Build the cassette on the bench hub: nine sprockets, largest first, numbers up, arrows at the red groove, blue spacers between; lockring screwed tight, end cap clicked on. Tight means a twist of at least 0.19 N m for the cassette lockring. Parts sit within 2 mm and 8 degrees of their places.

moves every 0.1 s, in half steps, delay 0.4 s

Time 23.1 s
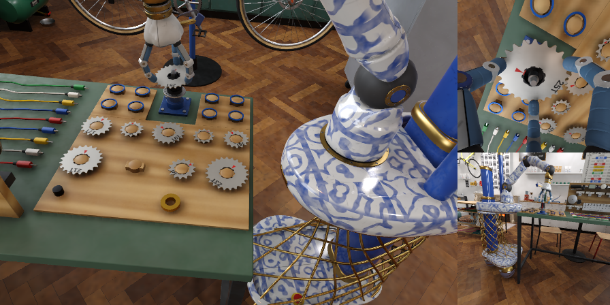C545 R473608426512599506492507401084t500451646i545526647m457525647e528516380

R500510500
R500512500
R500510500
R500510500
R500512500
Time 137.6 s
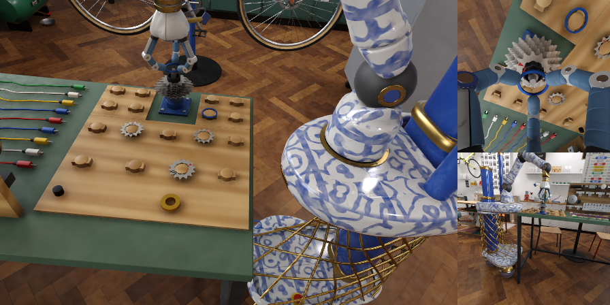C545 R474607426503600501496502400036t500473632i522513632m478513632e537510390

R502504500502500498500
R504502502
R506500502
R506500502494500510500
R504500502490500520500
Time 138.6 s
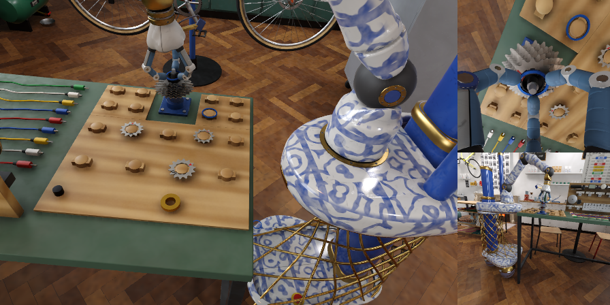C545 R474612426510599505496506400036t500473632i522513632m477513632e533513389

R500504500
hold
hold
R500498500t500503499i496498498m504498498
R500496500t500501500i499500500m501500500
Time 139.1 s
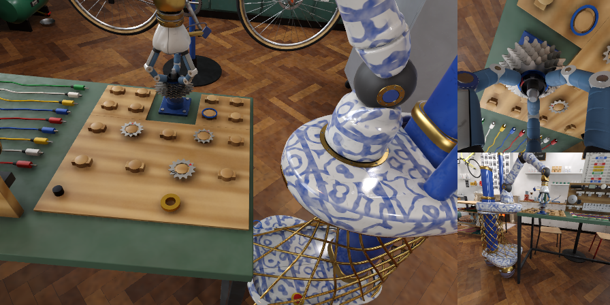C545 R474614426500600500496500400036t500473632i522513632m478513632e535511391

R500496500t500499500i501500500m499501500
R500494500t500498500i502501500m498501500
R500478500t500497500i503502500m497501500
R500466500t500496500i505503500m496502500
R500474500m497502500
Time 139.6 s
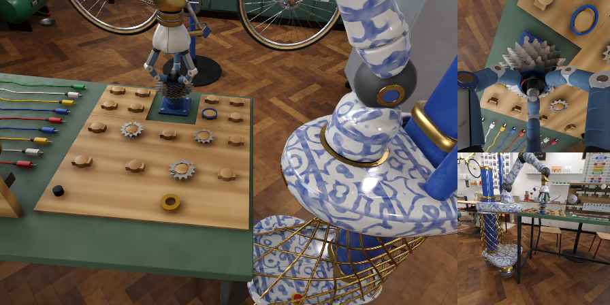C545 R474614426500600500496500400036t500473632i522513632m477513632e536511391

hold
hold
hold
hold
Rt500494506i505503506m495503506
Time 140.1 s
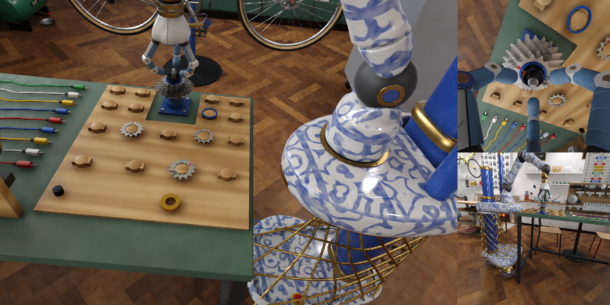C545 R474609426500600500496500400046t500469632i527516632m473515633e538510391

Rt500480513i519511513m481511513
Rt500462514i529517514m471517514
Rt500460508i533519508m467519508
Rt500472501
Rt500486498i515508498m485509498
Ri507504499
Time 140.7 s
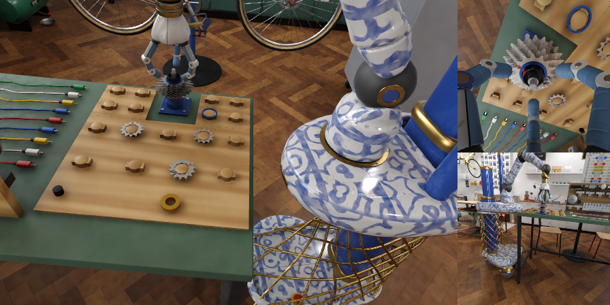C545 R474609426500600500496500400063t500461640i534520639m466519640e537510391

hold
Rm498501500
R500496498t500506500i497498500m503498500
R502480492t500513500i492495500m508495500
R504464480500502500500t500512500i490494500m511494500
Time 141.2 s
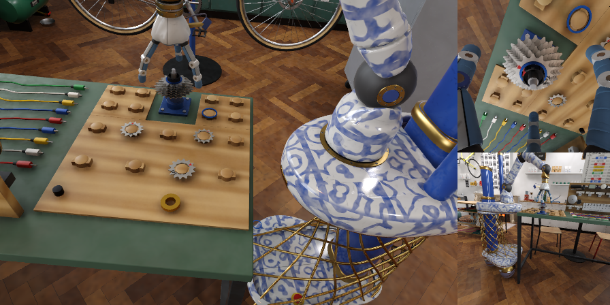C545 R474609426500600500496500400142t500418647i570541647m430540647e537510391

R510462450500510500500t500509500i491495500m510494500
R516470422500522500500t500506500i491495500m510494500
R518486406500536500500t500504500i491495500m510494500
R518498400500548500500t500504500i491495500m510494500
R518506398498554498500t500506500i491495500m510494500
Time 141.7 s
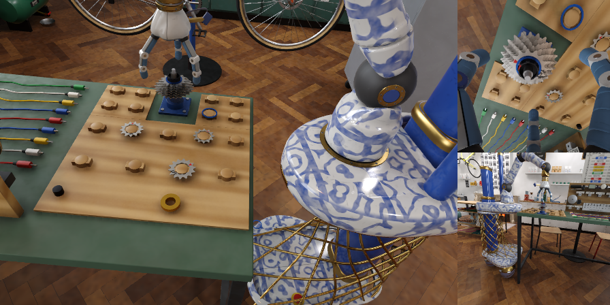C545 R474604423500600500494500400124t500431647i561535647m439535647e540508390

R520510398498558498500t500508500i491495500m510494500
R518512400498558498500t500508500i491494500m510494500
R518516402500556498500t500508500i490494500m511494500
R518524402500550500500t500508500i490494500m511494500e510500462
R518532406498540500500t500508500i489494500m510494500e504504460
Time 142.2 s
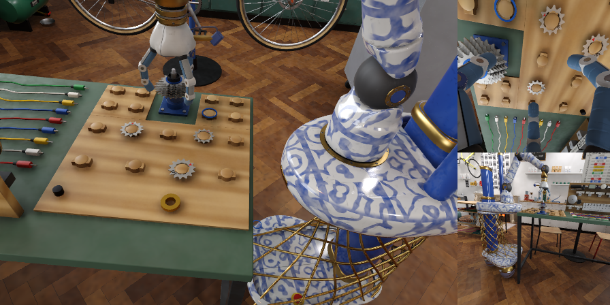C545 R479602397500600500456500410097t500439647i548528647m454526647e549503380

R518546416498524500500t500509500i490494500m505498500
R514554432t500512500i495497500m504498500
R508550458t500512500i496498500
R504540480t500501499i496498499m504498499
R502522496t500503499i492496498m507496498
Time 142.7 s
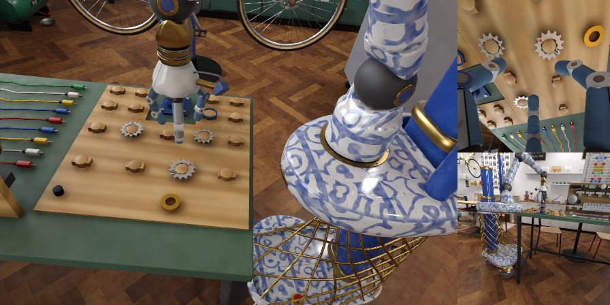C545 R483609372500600500422500437065t500452647i533519647m469517647e552502371

R500508500t500502500i499500500m501500500
Rt500506499i497498499m503498499
Rt500501501i503502501m496502501
R500500500t500500501i502501500m498501500
R500514502t500501501i503502501m497502501
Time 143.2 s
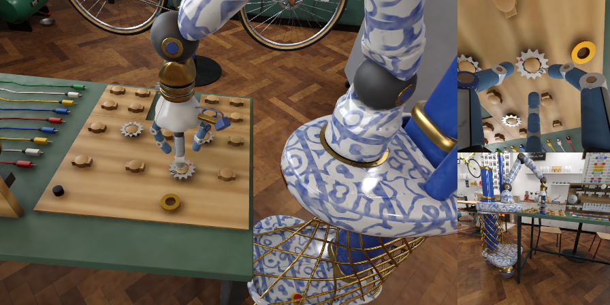C545 R485619364500600500421500439047t500463646i525514646m475514646e549505365

R500528504t500502500
R500540504
R502542502
R502532502
R500516500
R500506500
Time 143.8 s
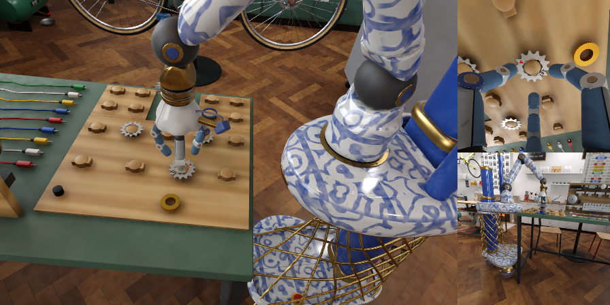C545 R485622364500600500421500439049t500467647i527516647m472516646e547506365

hold
hold
Rt500506500i495497500m504497500
hold
Rt500506500m505497500
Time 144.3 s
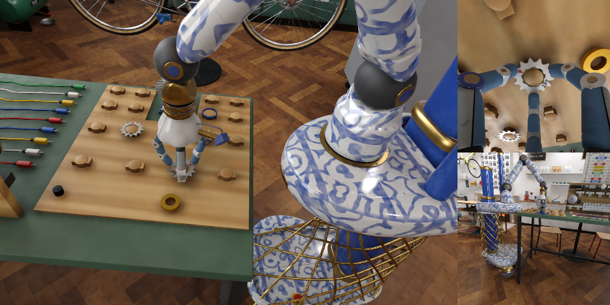C545 R485629364500600500421500438049t500467647i528516647m472516647e543508364

Rt500501499i498499499m502499499
Rt500505498i494496498m506497498
Rt500508497i489494496m510494496
Rt500510497i487492495m513493495
hold
R500492500
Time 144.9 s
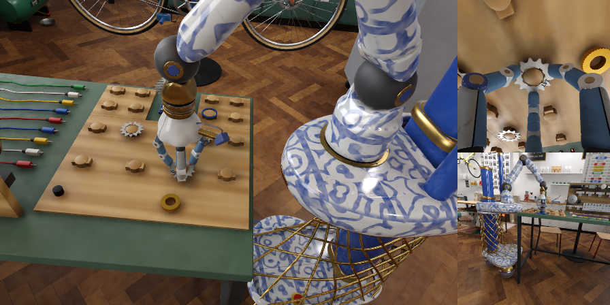C545 R485629364500600500421500438044t500471647i526515647m474515647e543508364

R500474500
R498446506500496500500
R498420514500490500500
R494412536500478498500
R488422564500466498500
R482438586500458500500
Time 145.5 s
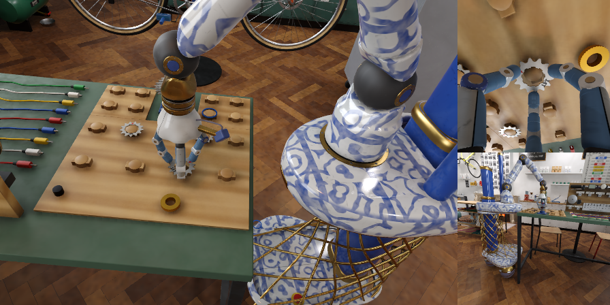C545 R485625364500600500421500438043t500471647i526515647m474515647e544507365

R480456600500452500500
R480470606502448500500
R478480608502446500500
R478486608502448500500
R478490610502452500500
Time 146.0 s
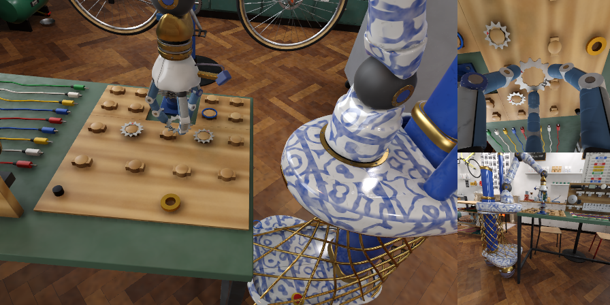C545 R482605379500600499441499419043t500471647i526515647m474515647e553502373

R480496608500458500500
R480500604500468502500e466520532
R484500590502480502500
R488500566
R492500540
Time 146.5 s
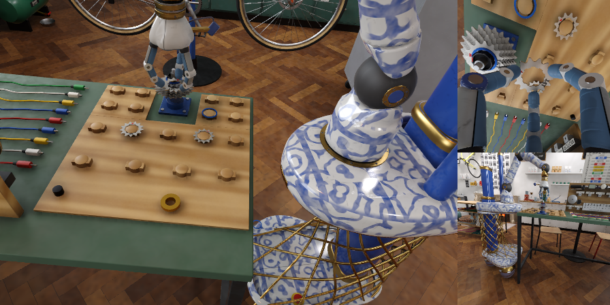C545 R477601408501600499484500401043t500471647i526515647m474515647e547504383

R496500518
hold
hold
hold
R498502498
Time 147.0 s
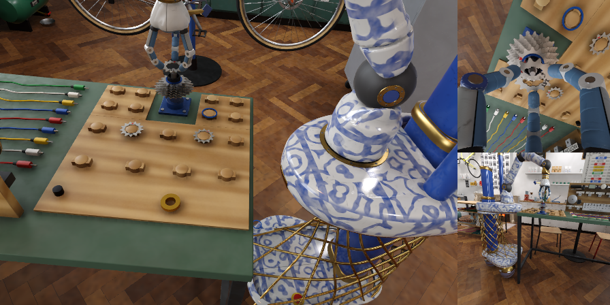C545 R474601426500600500496500400043t500471647i526515647m474515647e540508390

R498506498502500496500
R498510498502498494500
R498512496502500494500
R498512496504500494500
R498510498504500492500
R496510498504500492500
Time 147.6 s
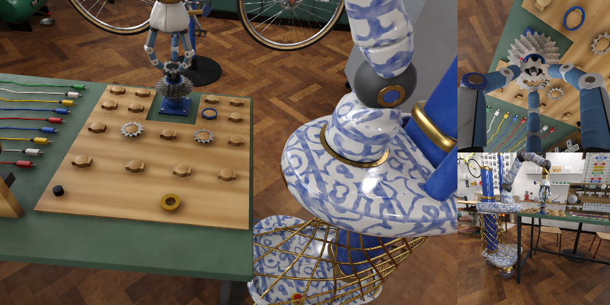C545 R474602426500600500496500400043t500471647i526515647m474515647e539509390

R496512498506500492500
R496512498506500492500
R498510498504500492500
R500510500502500494500
R504506502
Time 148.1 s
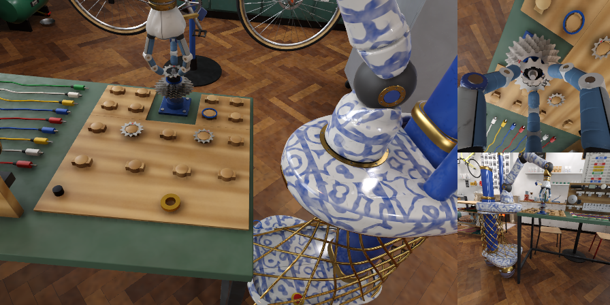C545 R473605426508600503496504400043t500471647i526515647m474515647e535511389

R508502504
R508502506496500508500
R506502504492500518500
R504502502490500518500
R502504500492500514500
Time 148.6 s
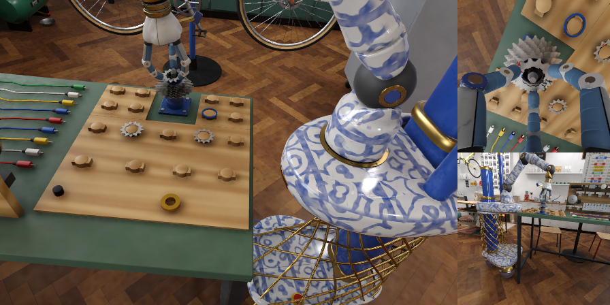C545 R473607425513599507497507400043t500471647i526515647m474515647e532514388

R500508500494500508500
R500510500498500504500
R500510500
hold
hold
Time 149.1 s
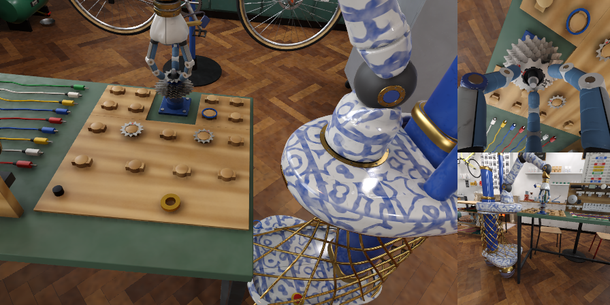C545 R474608426503600501496501400043t500471647i526515647m474515647e537510390

hold
Rt500507497i490494496m509494496
Rt500499499i498499498m502499498
R498500500t500493500i504503500m495503500
Rt500492500i506504500m494504500
R500498500i506504500
Ri503502500
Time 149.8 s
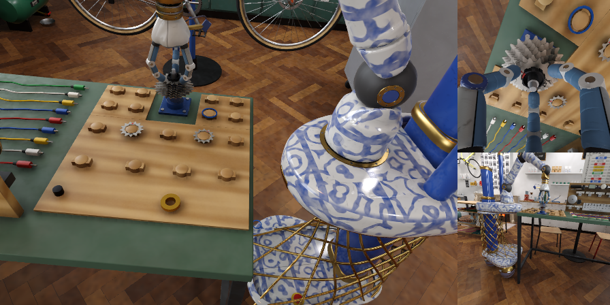C545 R474610426500600500496500400043t500471647i526515647m474515647e537510391

hold
hold
R506482498
R514462494500496500500
R540456482500480500500
R568466472500460500500
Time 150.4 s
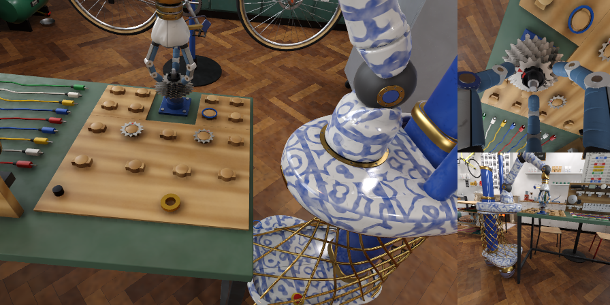C545 R474610426500600500496500400058t500463646i532519647m468519646e537510391

R586490464500448500500
R590516464500442500500
R574546470500450498500
R552570478500466498500
R528570488500482498500
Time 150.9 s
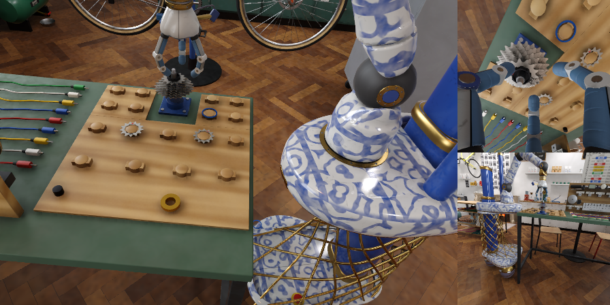C545 R482603422500600500511500401058t500463646i532519647m468519646e547504389

R512554496
R504528498
hold
R500500500
hold
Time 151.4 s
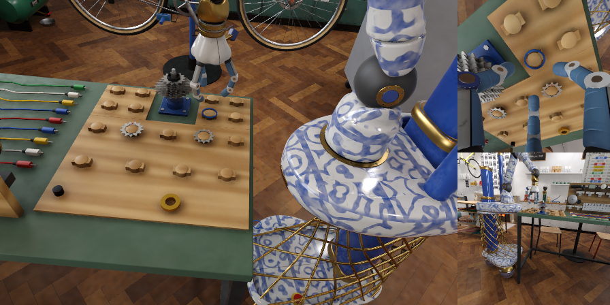C545 R498615415500600500547500412058t500463646i532519647m468519646e555501389

R500502500t500501500i499499500m501499500
R500512500t500505500i496497500m504497500
R500526502
R498538502t500505500i496497500m504498500
R498542500i497498499m503498499
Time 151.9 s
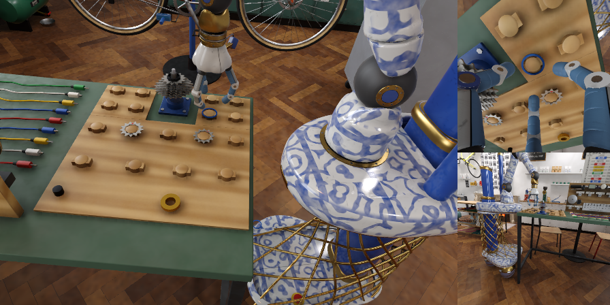C545 R499619415500600500547500412058t500463646i532519647m468519646e553501389

R500534500t500501500i499500500m501500500
R500520500t500501500i497499500m502499500
R500508500t500505498i493497498m506497498e492504496
R500502500t500501500i499500500m500500501e496500494
Rt500499501i502501501
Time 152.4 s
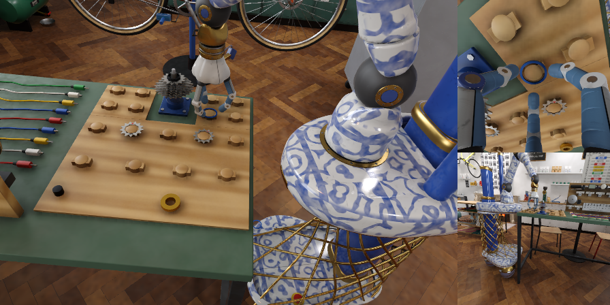C545 R498627415501600500547500412046t500469646i527515646m473516646e548504390

Rm498501501
hold
Rt500503500i498498500m503498500
Rt500509500i492495500m508495500
Rt500513500i489494500m510494500
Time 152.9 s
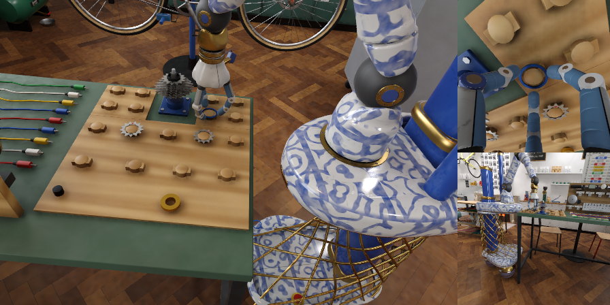C545 R498629415500600500547500412043t500470647i525515646m474515647e546505390

Rt500512500i489494500m510494500
Rt500504498i494496497m506497498
Rt500507496i490494495m510494495
R500502500t500508496i488493494m512493494
R500488502t500509496i487493494m513493494
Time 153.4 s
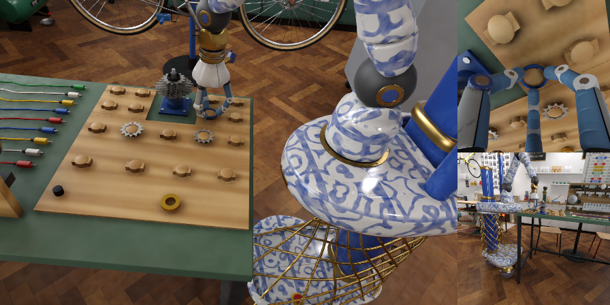C545 R498629415500600500547500412031t500477647i521512647m479512647e546505390

R500470502500502500500t500510496i486492494
R498444500500510500500
R494424502500520500500
R482416508500532500500
R466416514498540500500
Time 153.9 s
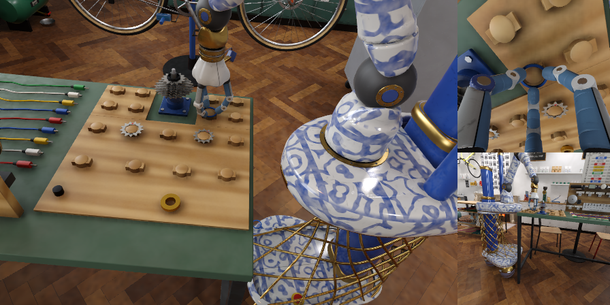C545 R498627416500600500547500412027t500480647i519511647m481511647e547504390

R446430524498544498500
R428448530500544498500
R420472532500538498500
R424488532500530500500
R440498526500518500500
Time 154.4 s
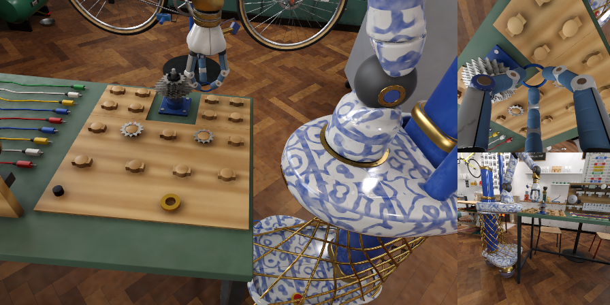C545 R495609417499600500526500404026t500480647i519511648m481511647e556500388

R458500518
R478500510500502502500
hold
R500500500
hold
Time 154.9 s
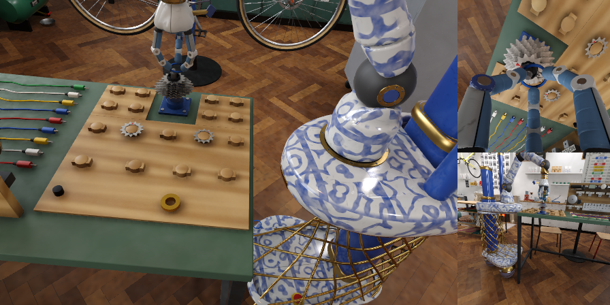C545 R475601425501600500496500400026t500480647i519511648m481511647e542507390

R500502498
R498508498502500496500
R496516496506500490500
R492522496510500484500
R492524496510500482500
